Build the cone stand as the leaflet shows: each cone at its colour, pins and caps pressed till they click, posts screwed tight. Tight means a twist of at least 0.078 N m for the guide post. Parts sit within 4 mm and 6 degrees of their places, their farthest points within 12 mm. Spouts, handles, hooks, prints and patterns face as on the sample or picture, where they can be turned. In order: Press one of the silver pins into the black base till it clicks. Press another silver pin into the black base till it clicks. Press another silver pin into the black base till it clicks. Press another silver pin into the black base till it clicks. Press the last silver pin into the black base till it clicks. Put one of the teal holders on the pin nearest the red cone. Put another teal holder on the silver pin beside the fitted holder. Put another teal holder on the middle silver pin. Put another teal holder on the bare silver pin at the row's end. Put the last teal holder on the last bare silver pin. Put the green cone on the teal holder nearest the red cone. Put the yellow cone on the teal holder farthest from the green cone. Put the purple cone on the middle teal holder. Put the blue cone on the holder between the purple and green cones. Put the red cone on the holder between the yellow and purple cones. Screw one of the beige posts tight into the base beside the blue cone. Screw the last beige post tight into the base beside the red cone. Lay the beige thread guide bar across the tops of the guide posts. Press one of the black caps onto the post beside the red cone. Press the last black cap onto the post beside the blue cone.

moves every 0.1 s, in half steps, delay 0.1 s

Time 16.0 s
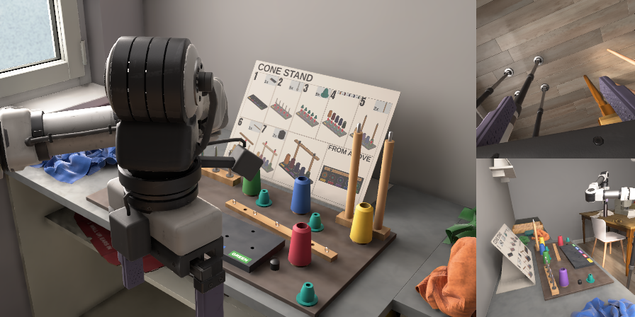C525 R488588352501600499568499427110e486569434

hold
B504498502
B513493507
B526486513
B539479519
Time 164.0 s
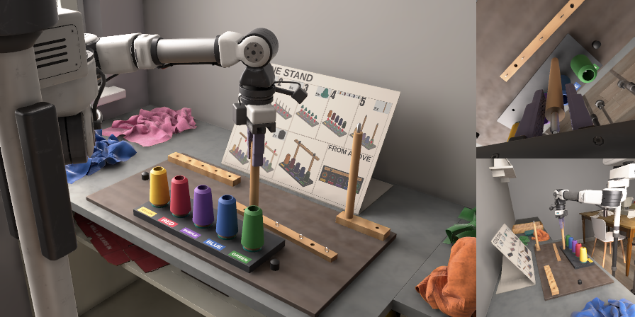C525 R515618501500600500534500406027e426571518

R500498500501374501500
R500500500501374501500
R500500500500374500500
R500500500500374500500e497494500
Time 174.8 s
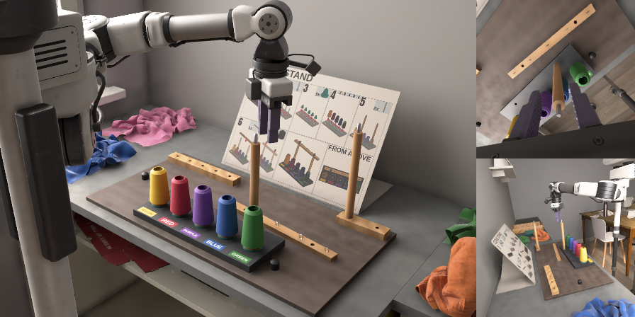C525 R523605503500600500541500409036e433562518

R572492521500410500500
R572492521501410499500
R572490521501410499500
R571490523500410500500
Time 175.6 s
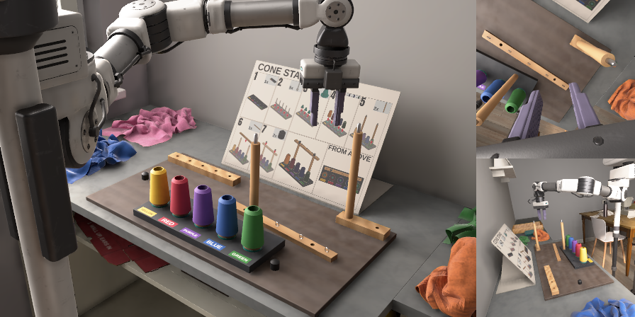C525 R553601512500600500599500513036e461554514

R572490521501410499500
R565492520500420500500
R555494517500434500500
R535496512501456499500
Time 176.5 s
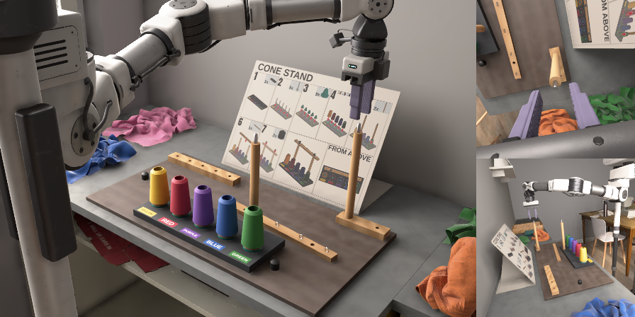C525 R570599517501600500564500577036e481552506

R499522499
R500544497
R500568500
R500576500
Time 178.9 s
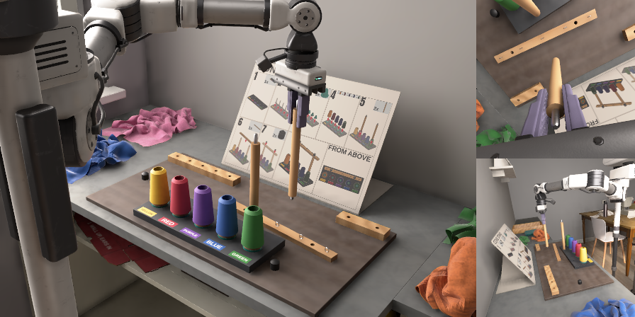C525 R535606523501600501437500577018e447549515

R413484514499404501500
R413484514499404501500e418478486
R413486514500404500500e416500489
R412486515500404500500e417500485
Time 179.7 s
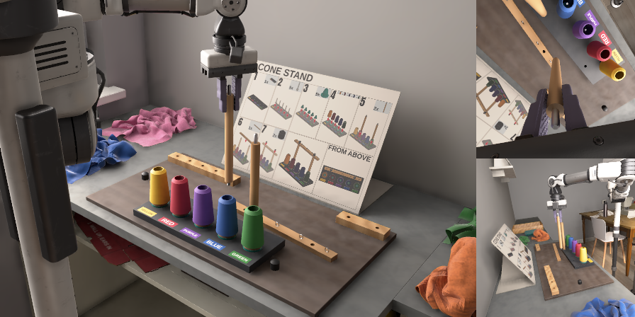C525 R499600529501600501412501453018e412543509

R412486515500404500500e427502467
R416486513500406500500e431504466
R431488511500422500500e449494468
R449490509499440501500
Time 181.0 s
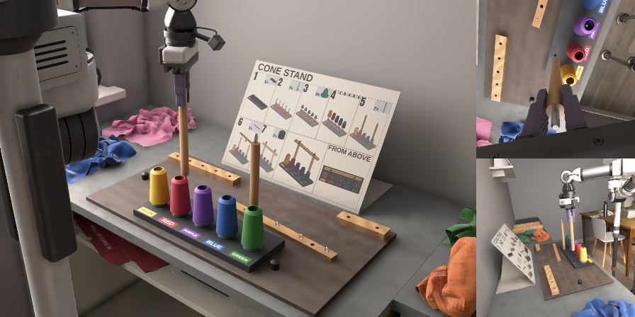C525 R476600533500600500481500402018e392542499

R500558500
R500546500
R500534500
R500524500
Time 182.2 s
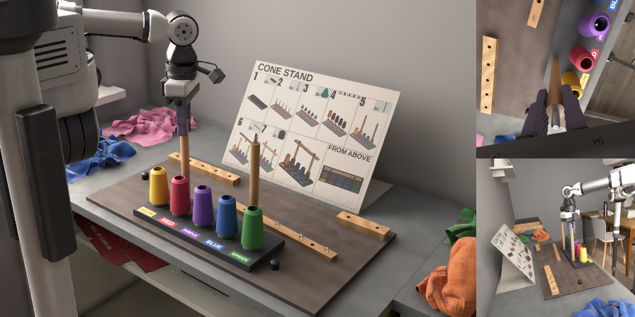C525 R476616533500600500479500402018e391549501

R499508499500618500500
R499510499500620500500
R500512500500622500500
R500512500500622500500
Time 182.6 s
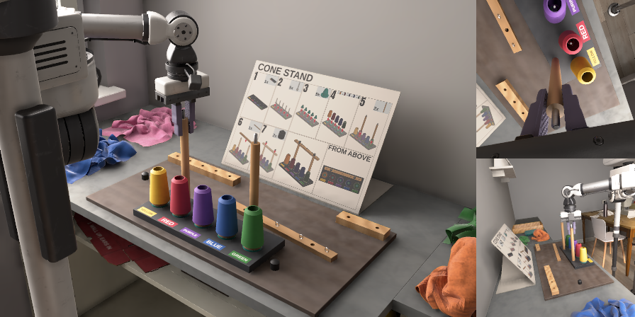C525 R476616533500600501414500449018e391554502

R500512500500622500500e496534504
R500512500500620500500
R500512500500620500500
R499512499500622500500
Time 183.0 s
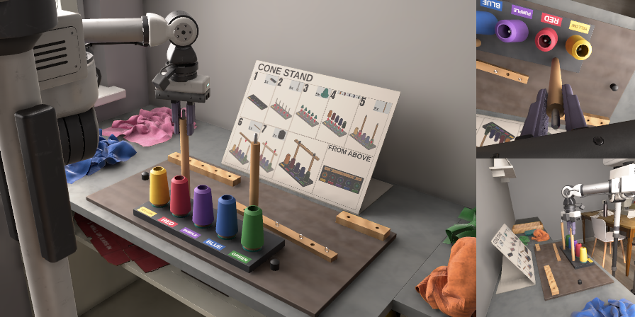C525 R476616533500600501405500532018e390559503

R500512500500622500500
R500512500499622501500
R500512500500622500500
R499512499500622500500
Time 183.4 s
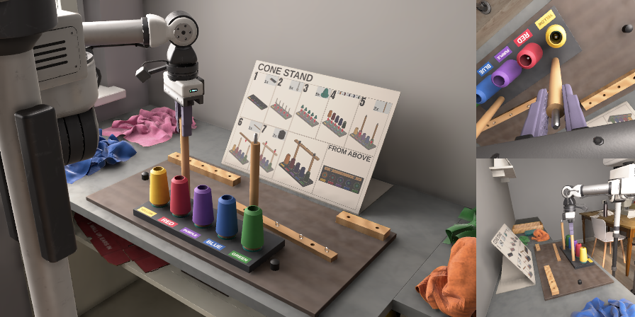C525 R476616533500600501462499593018e390561503

R500512500499622501500
R500512500499620501500e500522503
R499512499500620500500e499528501
R499512499500622500500
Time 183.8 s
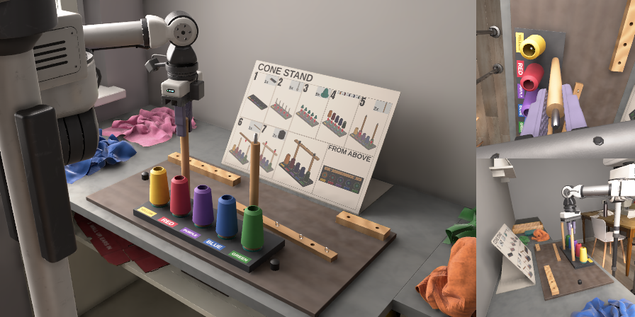C525 R476616533500600501545499589018e390564503

R500512500499622501500
R500512500499622501500
R500512500500622500500
R499512499500622500500
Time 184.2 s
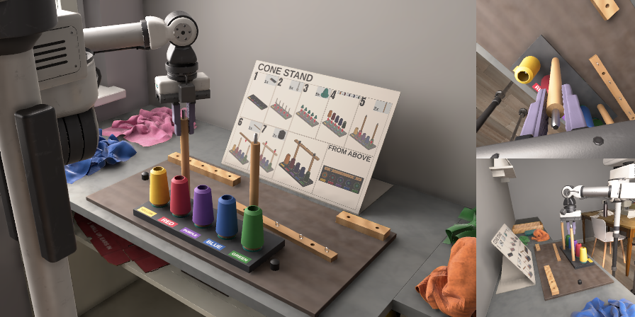C525 R476616533500600501597499524018e390567504

R500512500500620500500
R500512500500620500500
R500512500500622500500
R500512500500614500500e501520501
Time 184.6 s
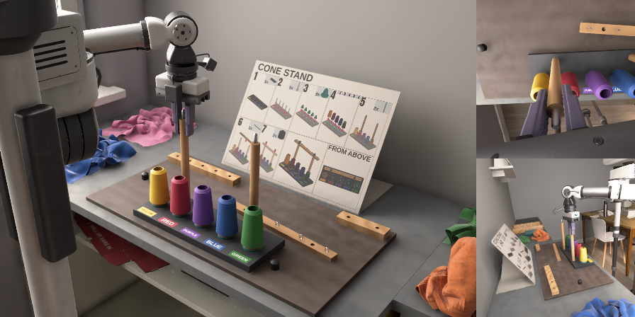C525 R476617533501600501582500443018e390568504

R500512500500574500500
R500512500500530500500
hold
hold
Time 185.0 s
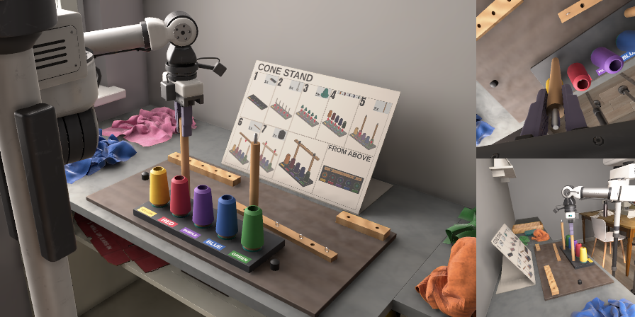C525 R476617533500600501550500414018e390570504

R500512500500500500510
R500512500500500500509
hold
hold
R499498499500492500500
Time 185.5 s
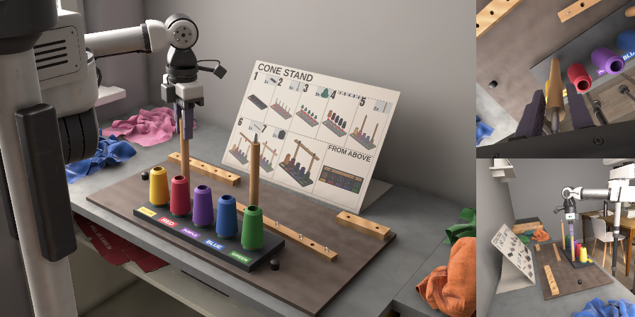C525 R476618533500600500550500414028e390571504

R499498499500452500500
R500500500500406500500
R500500500500380500500
R500498500500374500500
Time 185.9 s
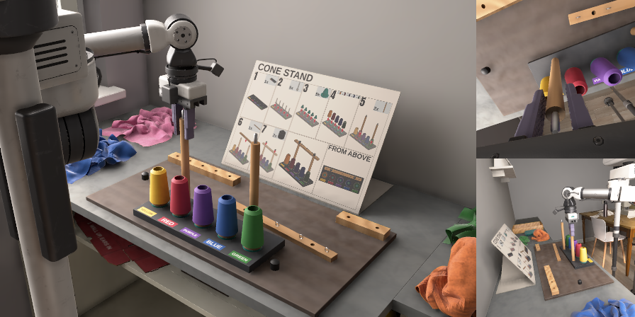C525 R476618533500600501576500435027e390570504

R500498500500374500500
R500500500500374500500
R500500500500374500500
R500498500500374500500e499492499
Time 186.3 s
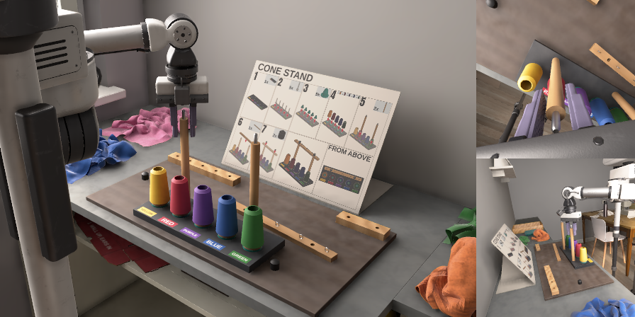C525 R476618533500600501598500518027e390567504

R500498500500374500500
R500498500500374500500
R500500500500374500500
R500500500500374500500
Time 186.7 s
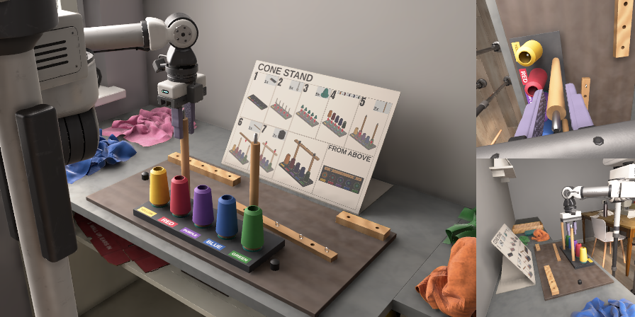C525 R476617533500600501547499588027e390565503

R500500500500376500500e503490500
R500498500500376500500
R500498500500374500500
R500498500500374500500
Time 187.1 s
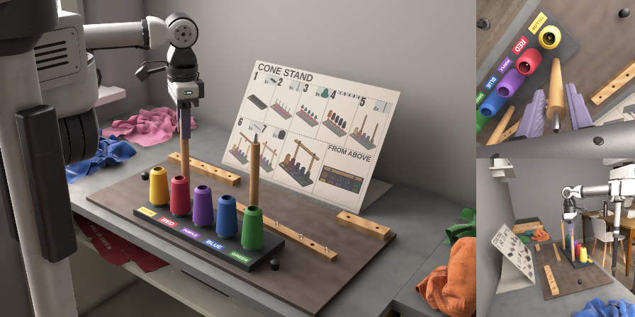C525 R476617533500600500461500592027e390562503

R500500500500374500500
R500500500500374500500
R500498500500374500500e500484497
R500498500500374500500
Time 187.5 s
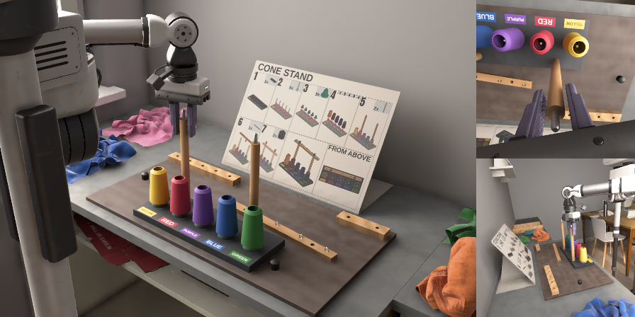C525 R476617533500600500404500526027e390558502

R500500500500374500500
R500500500500374500500
R500498500500374500500
R499498501500376500500e504476496
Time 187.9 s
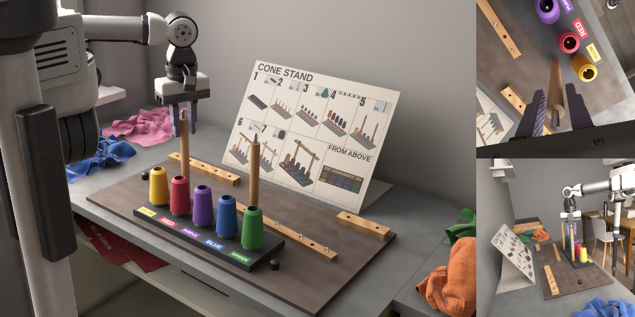C525 R476617532501600500419501441027e390554502

R500498500499376501500
R500500500499382501485
R500500500500424500500
R500500500500470500500
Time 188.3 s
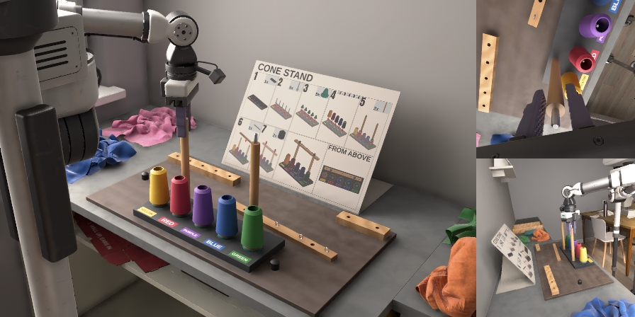C525 R476617533500600500494500400027e391548501

hold
R500500500
hold
R500500500500508500500
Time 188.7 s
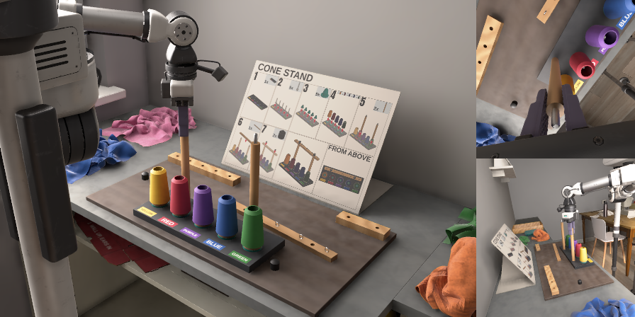C525 R476617533500600500507500400018e392547501

R500502500500550500493
R500506500500596500504e495530506
R500508500500620500500
R500512500500624500500
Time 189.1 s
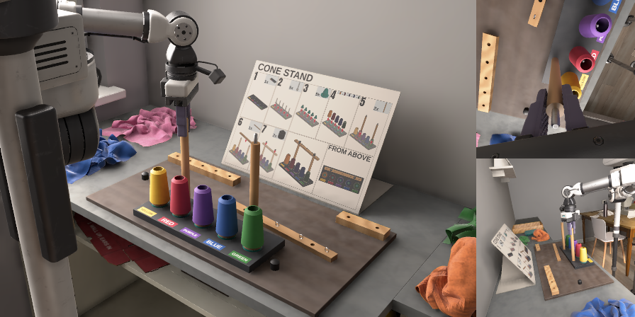C525 R476617533500600500474500404018e391549501

R500512500500626500500
R500512500500626500500
R500512500500626500500
R499512499500628500500e496534504
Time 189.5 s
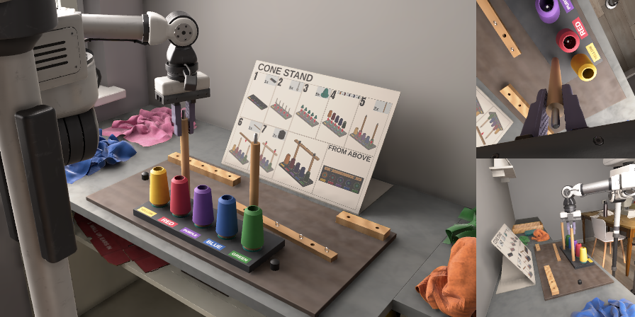C525 R476617533500600501409500459018e391554502

R500512497500628500500
R500512497500626500500
R499512499499626501500
R499512499499626501500
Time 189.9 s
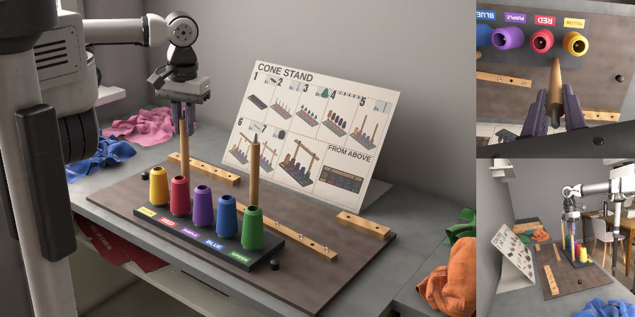C525 R476617533500600501411500546018e390559503

R499512499499626501500
R499512499499628501500
R499512499499628501500
R499512499499626501500e500524503
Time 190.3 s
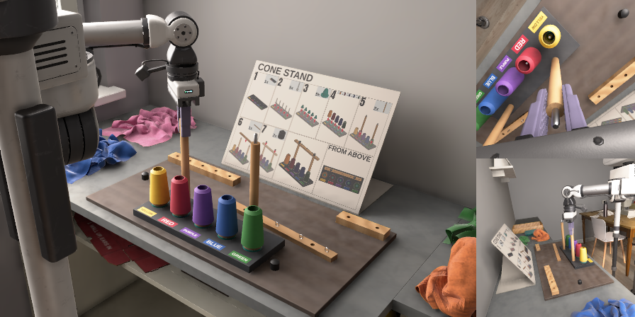C525 R476617533500600501481499598018e390562503

R499512499499626501500e500526503
R499512499499626501500
R499512499499626501500
R500512500499626501500
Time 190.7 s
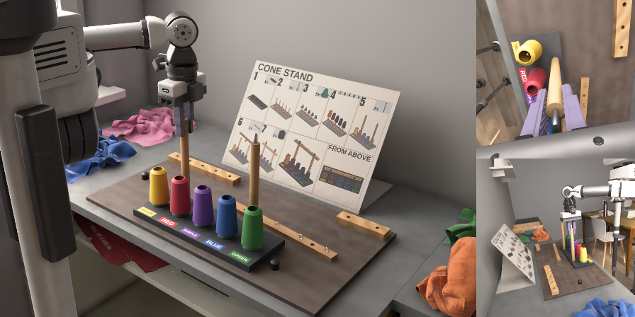C525 R476617533501600501565499576018e390566503

R500512500499628501500
R500512500500628500500
R500512500500626500500
R500512500500626500500
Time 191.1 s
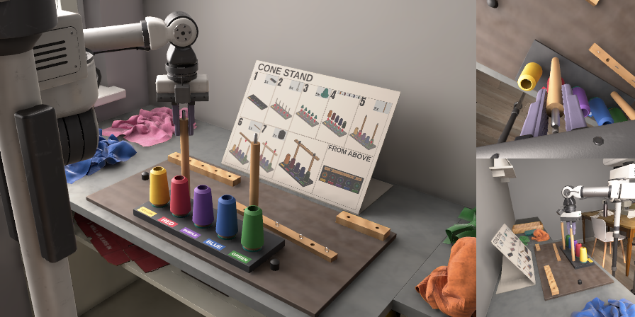C525 R476617532500600501600500497018e390567504

R500512500500626500500
R500512500500618500500e501520501
R500512500500578500500
hold
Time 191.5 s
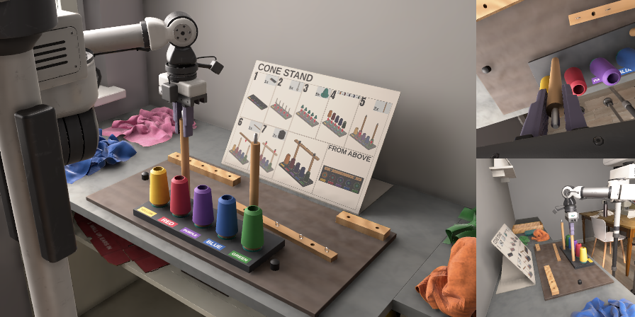C525 R475617533500600501562500421018e390569504

R500512500500506500500
hold
R500512500500500500510
R500512500500500500508
hold
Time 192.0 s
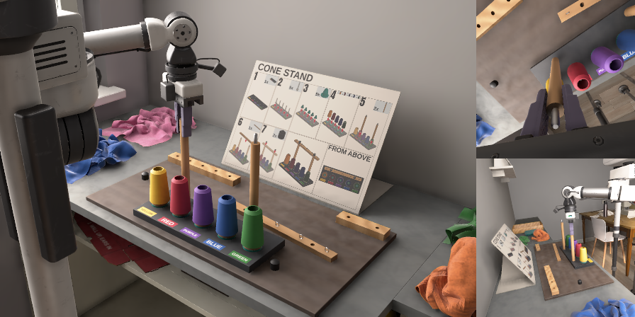C525 R475617533500600501550500413018e390570504

hold
hold
hold
R500498500500492500500
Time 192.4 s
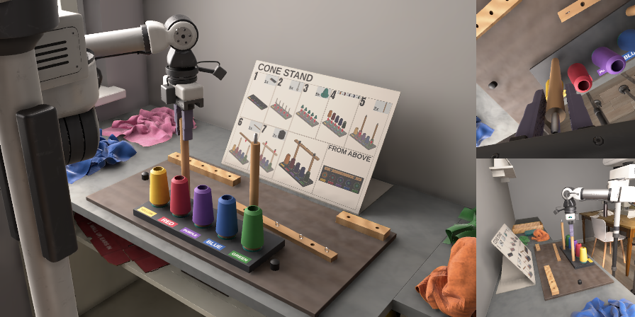C525 R476618533500600501550500413026e390571504

R500500500500450500500
R500500500500404500500
R500500500500380500500
R500498500500374500500
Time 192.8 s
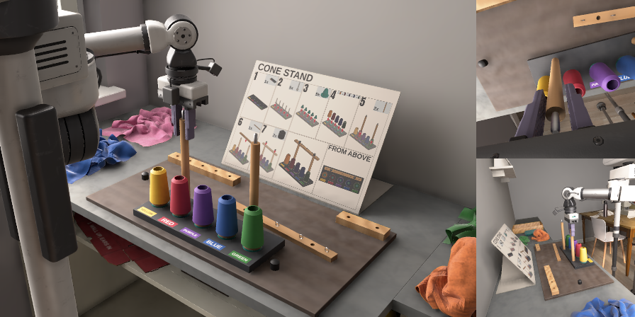C525 R476618533500600501583500444026e390570504

R500498500500374500500
R500498500500374500500
R500500500500374500500e499492499
R500500500500374500500
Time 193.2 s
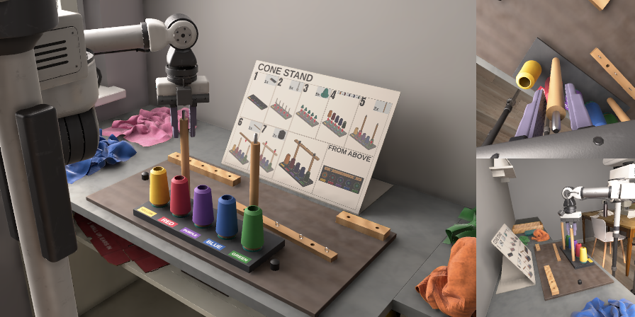C525 R476618533500600501596500529026e390567504

R500500500500374500500
R500498500500374500500
R500498500500376500500
R500498500500376500500e499492499
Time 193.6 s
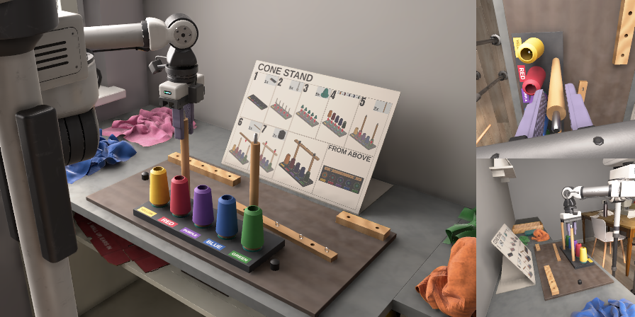C525 R476618533500600501537499593026e390565503

R500500500500374500500
R500500500500374500500
R500500500500374500500
R500498500500374500500
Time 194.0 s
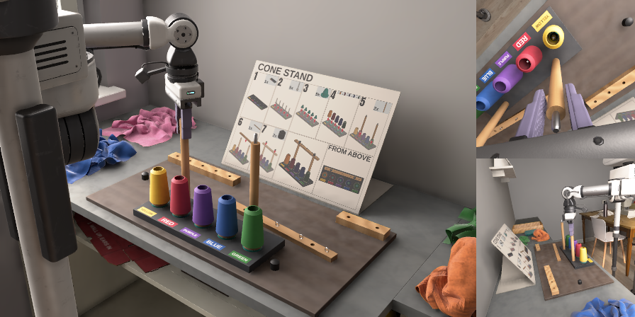C525 R476618533500600500450500587026e390562503

R500498500500374500500
R500500500500374500500
R500500500500374500500e500486497
R500498500500374500500
